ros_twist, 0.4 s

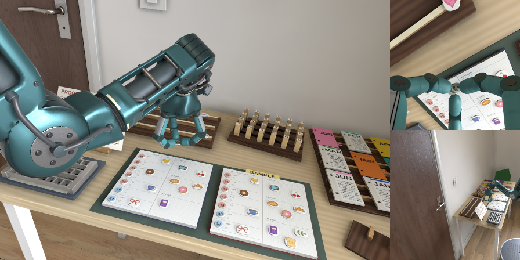R 459 -174 48, 1 0 -100, -89 -45 -1, 15, tips 0 -15 136, 14 8 136, -15 8 137. Base. Camera -62 -282 410, 85 11 -51, 18 -98 8

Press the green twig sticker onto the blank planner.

twist: {linear: {x: -0.217, y: -0.085, z: -0.028}, angular: {x: 0.00, y: 0.01, z: -0.02}}
gripper: {position: 0.001}
thumb: {thumb_x: 0.000, thumb_y: 0.000, thumb_z: 0.000}
index: {index_x: 0.000, index_y: 0.000, index_z: 0.000}
middle: {middle_x: 0.000, middle_y: 0.000, middle_z: 0.000}
cmd_vel: {linear: {x: 0.000, y: 0.000}, angular: {z: 0.000}}
